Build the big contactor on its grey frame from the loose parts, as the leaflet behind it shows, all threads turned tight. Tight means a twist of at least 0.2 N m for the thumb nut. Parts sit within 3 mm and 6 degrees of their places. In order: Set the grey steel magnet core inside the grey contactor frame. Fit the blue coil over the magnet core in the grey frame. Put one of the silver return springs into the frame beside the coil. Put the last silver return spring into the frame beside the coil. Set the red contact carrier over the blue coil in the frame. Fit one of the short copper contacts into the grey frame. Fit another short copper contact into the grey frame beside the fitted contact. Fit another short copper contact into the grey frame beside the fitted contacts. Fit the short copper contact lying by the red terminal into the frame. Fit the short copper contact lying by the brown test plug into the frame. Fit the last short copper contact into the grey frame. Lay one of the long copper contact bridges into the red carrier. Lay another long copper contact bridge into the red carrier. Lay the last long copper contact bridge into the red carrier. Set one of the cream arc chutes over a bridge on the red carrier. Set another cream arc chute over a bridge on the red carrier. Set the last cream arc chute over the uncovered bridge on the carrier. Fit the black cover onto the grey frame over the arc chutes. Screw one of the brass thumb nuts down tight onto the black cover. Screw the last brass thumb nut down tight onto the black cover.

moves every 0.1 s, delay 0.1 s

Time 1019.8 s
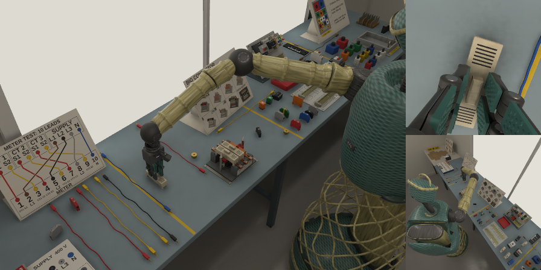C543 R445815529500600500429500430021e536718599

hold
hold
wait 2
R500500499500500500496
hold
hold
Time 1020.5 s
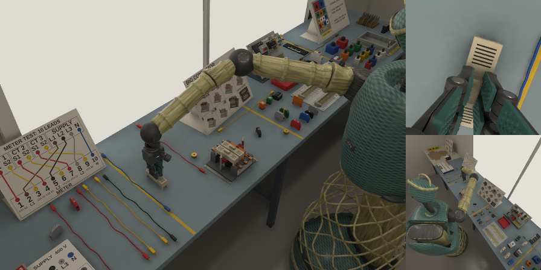C543 R445815529500600500429500430012e536718598

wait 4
R500500499
hold
hold
hold
R500491500
R500480500
R501465500
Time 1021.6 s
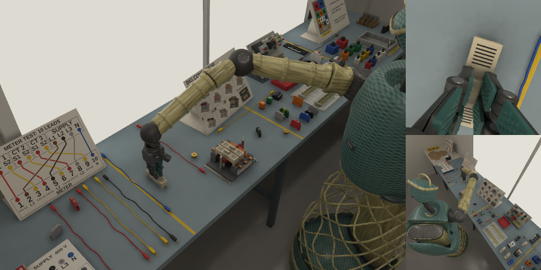C543 R445812529500600500429500430012e537716599

R502454500e505478506
R507445501e508472512
R515444505500499500500e511465518
R529450511e516461530
R543460515e520463541
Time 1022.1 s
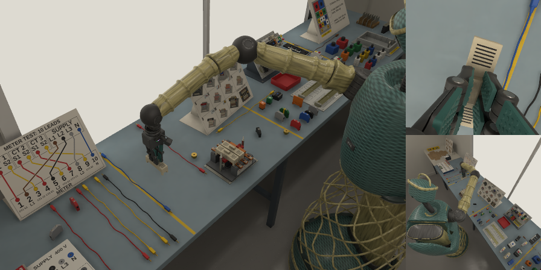C543 R450786530499600500429500429012e542699608

R553474518499499499500e523467547
R559486521e525472549
R562495523e526478549
R564499523e526483547
R564500524500499498500e527487545
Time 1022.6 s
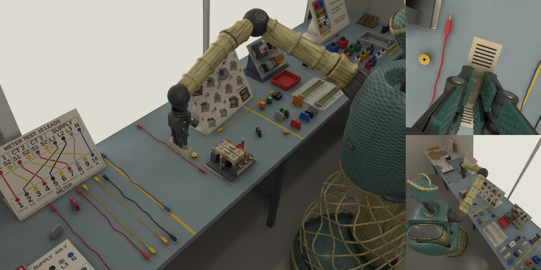C543 R480777542499600500430499429012e556684634

R564500523e528489543
R564500523e529491542
R563500523500499499500e529494540
R561501522e528497538
R557503520e526500534
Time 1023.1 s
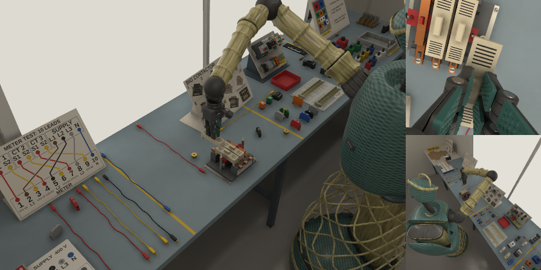C543 R514776555499600499431499427012e572679657

R549509517e520504527
R540515514e514506521
R527520510e506507512
R516523505e500508506
R507520502e496507500
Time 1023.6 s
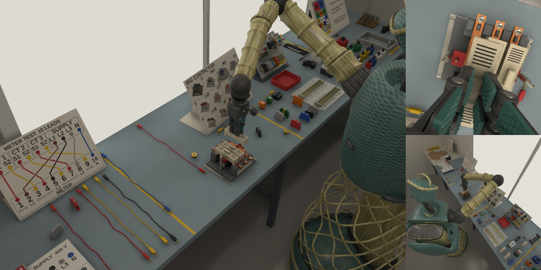C543 R535783563499600500431499427012e578682667

R502513500e496505498
R500505499
hold
hold
R500500499
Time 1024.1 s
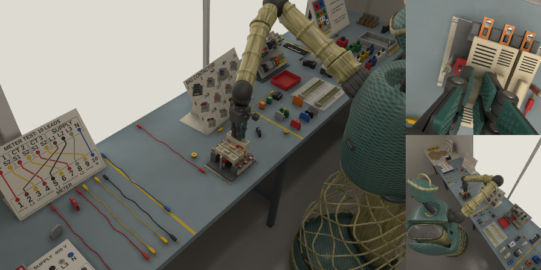C543 R536788564500600500431500427012e577684667

R500501499
R500507499
R500514500
R500517500
R500516500500499500500e493508497
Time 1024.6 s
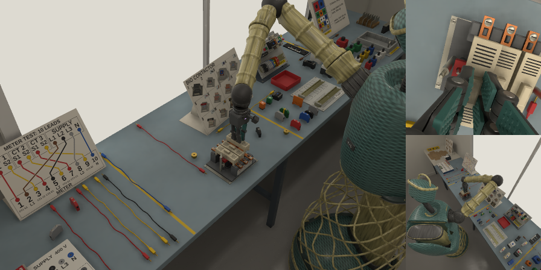C543 R535794563500600500431500427012e575685665

R501512500
R501508500
R500506500
R500506500
R500504499
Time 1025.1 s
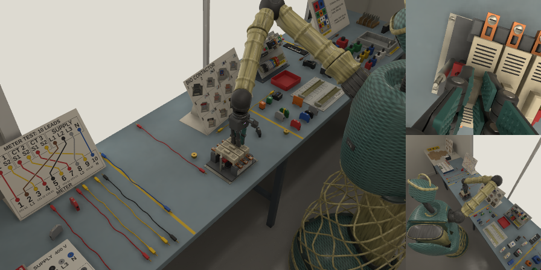C543 R535799564500600500432500427012e573687665

hold
hold
R501502500500500500510
R501502500500500500507
R500502499
R500500500
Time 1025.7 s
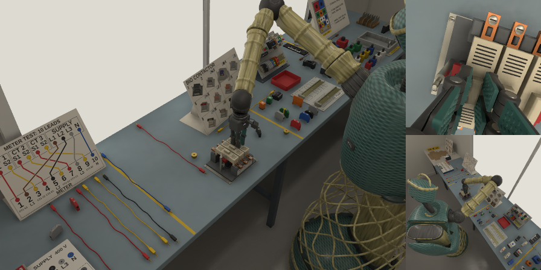C543 R535799564500600500432500427019e573687664

R500496500
R500489500
R500479499e507494504
R501470499e510492506
R501468500e511490505
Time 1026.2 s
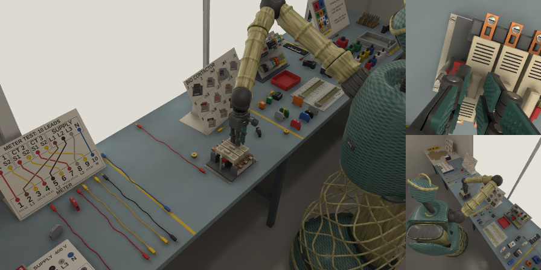C543 R535793564500600500432500427019e576684666

R500471500e510491504
R500477499e508493503
R500483499e505495501
R500491500e503497500
R500496500e501499500
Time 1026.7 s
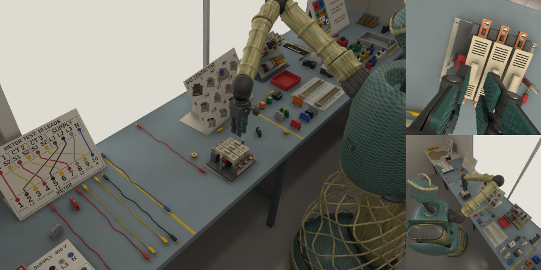C543 R536780563500600500432500427019e580681668

hold
hold
hold
B497500498
B488500492
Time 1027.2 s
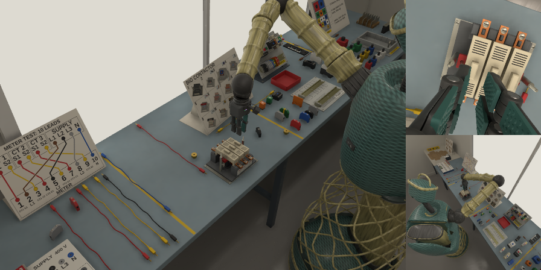C543 R536780564500600500432500427019e581681668

B476500483
B464501474
R504498501 B454501466
B446502461
B440502457
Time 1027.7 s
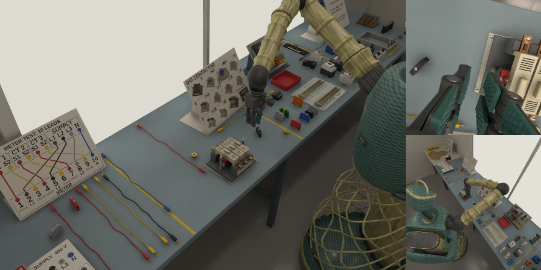C543 R560780584500600500424500435019e616681683

B437503455
B437503455
B440502458
R499500499 B445502463
B453502467
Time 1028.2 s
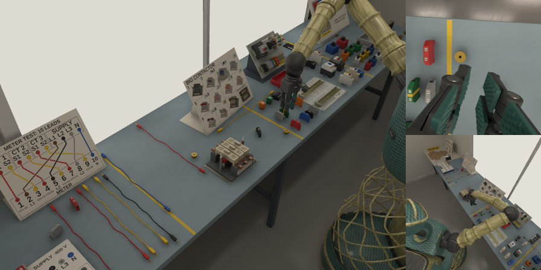C543 R602780609500600500415500448019e673681698

B464501475
B476501484
R496501498 B488500492
R497501498 B500500493
B510500484
